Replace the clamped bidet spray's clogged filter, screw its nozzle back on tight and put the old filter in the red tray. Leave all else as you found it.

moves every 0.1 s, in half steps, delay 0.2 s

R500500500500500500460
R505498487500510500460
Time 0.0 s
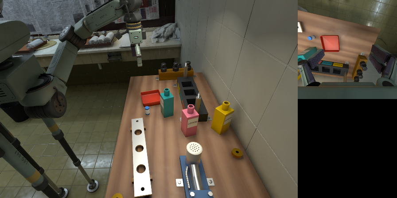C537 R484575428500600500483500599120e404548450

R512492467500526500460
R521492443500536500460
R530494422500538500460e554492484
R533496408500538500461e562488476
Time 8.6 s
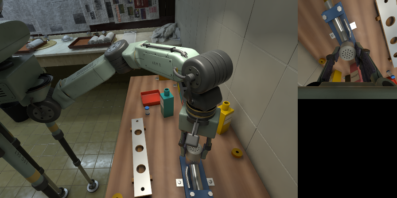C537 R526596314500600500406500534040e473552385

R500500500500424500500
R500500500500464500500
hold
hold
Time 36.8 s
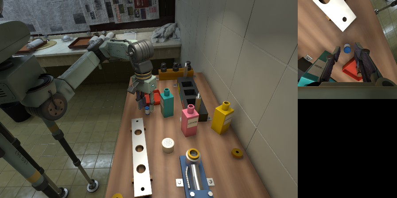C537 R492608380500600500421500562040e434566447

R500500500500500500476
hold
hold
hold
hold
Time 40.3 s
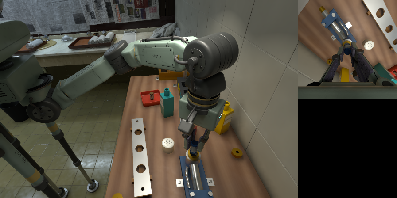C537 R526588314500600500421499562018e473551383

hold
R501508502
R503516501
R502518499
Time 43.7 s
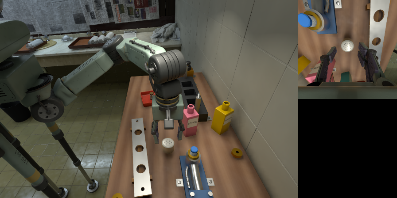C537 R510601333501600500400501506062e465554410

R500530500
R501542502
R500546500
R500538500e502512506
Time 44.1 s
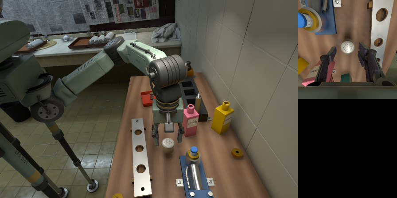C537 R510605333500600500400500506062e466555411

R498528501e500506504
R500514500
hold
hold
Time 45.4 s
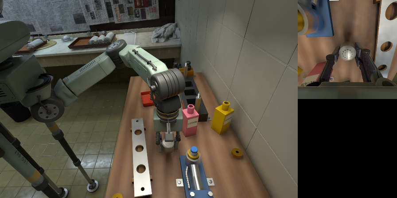C537 R510613333500600500400500506041e467559412

hold
hold
hold
R500474500
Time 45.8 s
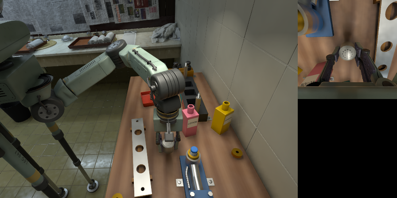C537 R510613333500600500400500506041e467559412

R502446499
R504418494501502502500
R510404487e496458469
R522402471500502500500e502456449
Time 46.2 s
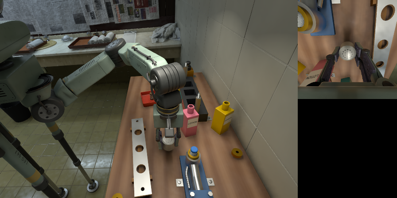C537 R510609333500600500400500506041e466557411

R538416456500502500500e513466427
R554452438500504500500e525486409
R563486428
R551510441501502497500
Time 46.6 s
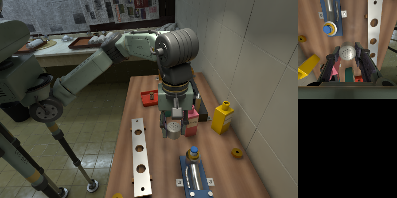C537 R515587327499600500400499507041e467549400

R534520462
R516514482
hold
hold
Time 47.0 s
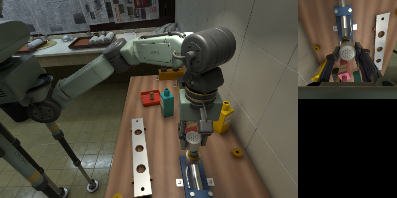C537 R525586315499600501400499509041e473550383

hold
R501512502500492500500
R501524502500482500500
R501528502500478500500
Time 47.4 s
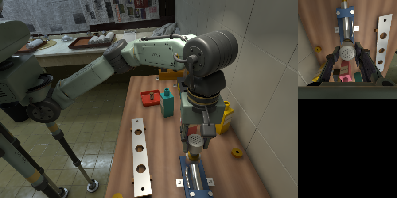C537 R526587314500600500400500509041e473551383

R500524500500478500500
R500518500500476500500
R500510500500476500500e497496503
R500506500500478500500e496492502
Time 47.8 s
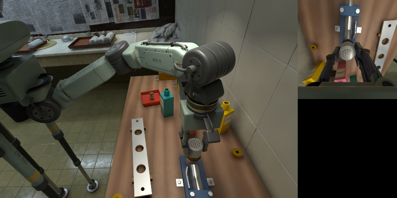C537 R526592314500600500400500494041e474553384

R500504500500480500500
R500506500500488500500
R500506500
R500504500
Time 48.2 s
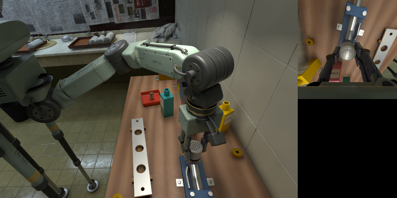C537 R526594314500600500402500479041e473552385

hold
R500502500
hold
R500502500498506501500
R500502500498542501500
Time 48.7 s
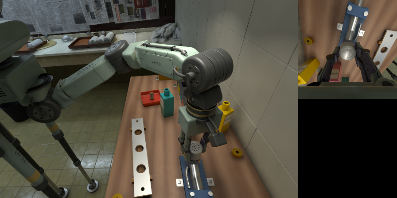C537 R526595314500600500403500475041e473552385

R500502500500582500500e506514499
R500502500500602500500
R500502500501604502500e508518499
R500502500501602502500
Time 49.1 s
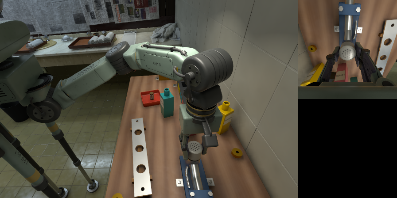C537 R526595314501600500400501507041e474554385

R498502501500600500500e506514499
R498502501500602500500
R498502501501602502500e506514498
R498502501501602502500
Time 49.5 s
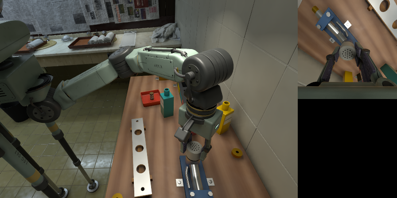C537 R526595314501600500435501576041e476557385

R498502501500602500500e507514497
R498502501502602499500
R498502501502604499500e504510498
R499502503500604500500
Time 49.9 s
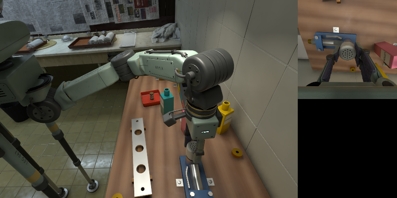C537 R526595314500600499506501600041e477561385

R499502503502602499500e504508498
R499502503502602499500e502504499
R499502503500600500500e495488504
R499502503500602500500
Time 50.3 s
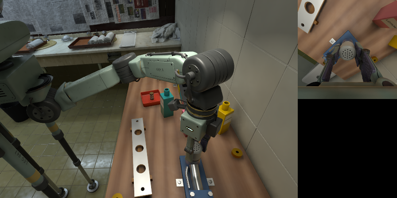C537 R526595314500600500576500565041e478563384

R501502502502602499500e500502500
R501502502500602500500
R501502502499602498500e503508503
R501502502499602498500e496490506
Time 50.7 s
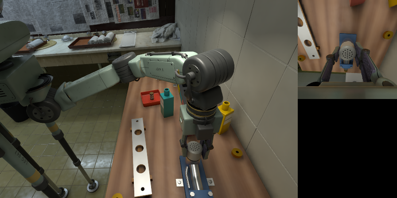C537 R526595314500600500600500494041e477562384

R501502502500602500500e495488504
R503504501499602498500
R503504501499602498500e503508501
R503504501499604498500
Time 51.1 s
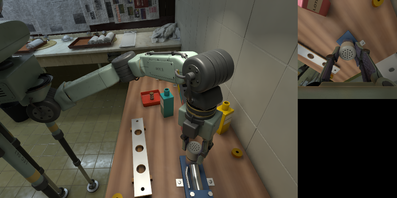C537 R526595314499600500567500425041e477562385

R503504501499604498500e498496505
R503504501500602500500e495486504
R502504499498596501500
R502504499498560501500
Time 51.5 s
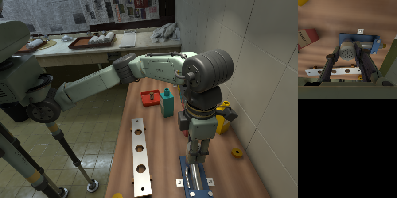C537 R526595314500600500495500400041e478563384

hold
hold
R502502499498500501500
hold
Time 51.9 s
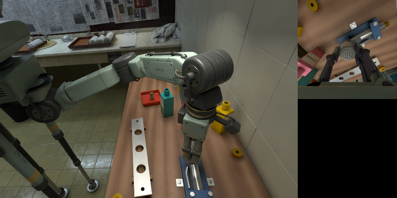C537 R526595314500600501451500413041e478563384

hold
R502502499498498501510
hold
hold
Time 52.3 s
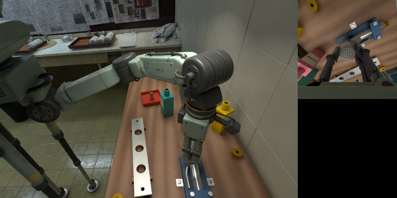C537 R526595314500600501450500413041e478563385

hold
R500500500500492500500
R500500500500458500500e496488502
R500500500500418500500
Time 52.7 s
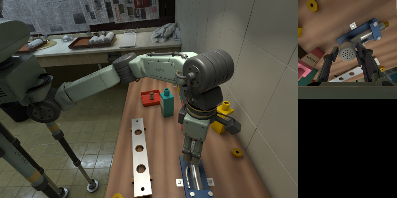C537 R526596314500600500451500413051e478563385

R500498500500402500500e494486502
R500500500500400500500
R500500500500398500500e494486502
R500500500500400500500
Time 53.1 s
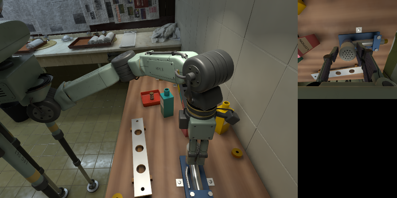C537 R526596314500600500499500400051e477561385

R500500500500398500500e494484501
R499500498500398500500
R499498498500400500500e494484501
R500498500500398500500
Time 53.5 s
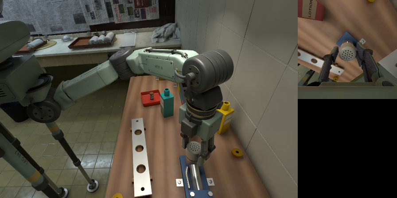C537 R526596314500600500570500429051e476558385

R498500501500400500500e494484501
R500502500500398500500
R500498500500398500500e492480497
R500498500500400500500
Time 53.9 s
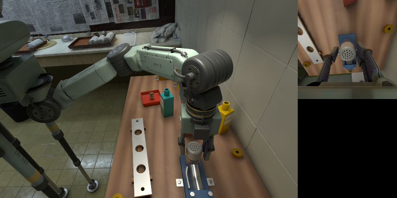C537 R526596314500600500600500497051e474554385

R500500500500398500500e500498500
R500500500498396501500
R500500500498400501500
R500500500500400500500e503504497
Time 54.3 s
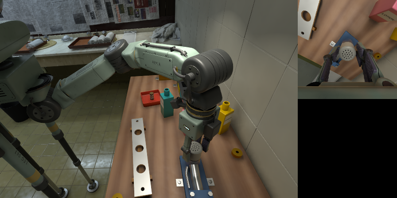C537 R526595314500600500573500568051e473552385

R500500500500398500500
R502500499500396500500
R500498500500398500500e502502499
R500500500500398500500
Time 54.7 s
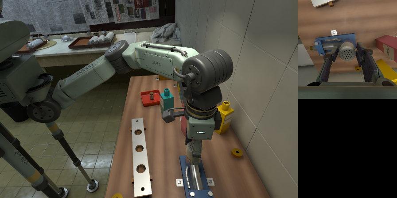C537 R526596314500600500505500600051e473552385

R500502500500398500500
R500500500500400500500
R500498500500398500500e500502500
R500500500500406500500
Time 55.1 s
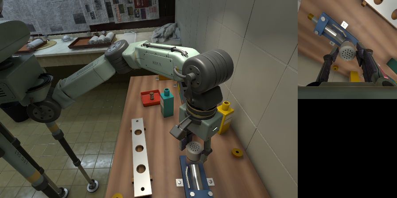C537 R526596314500600500433500574051e473552385

R500500500500442500500
R500498500500480500500
hold
R500502500500502500480
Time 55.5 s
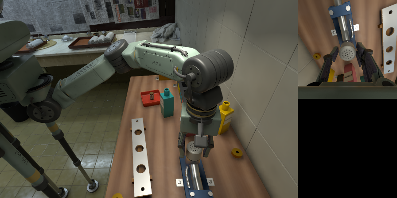C537 R526595314500600500402500521051e473551385

hold
hold
hold
hold
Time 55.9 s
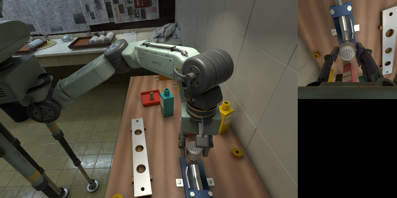C537 R526595314500600500402500519045e473551385

hold
hold
hold
R500500500500506500500
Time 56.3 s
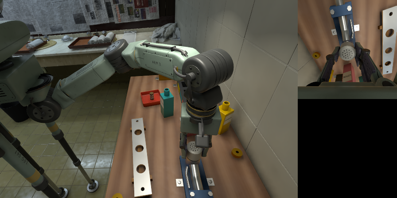C537 R526595314500600500402500519041e473551385

R500500500500542500500
R500500500500580500500e505512502
R500500500500598500500
R500500500500602500500e507516501
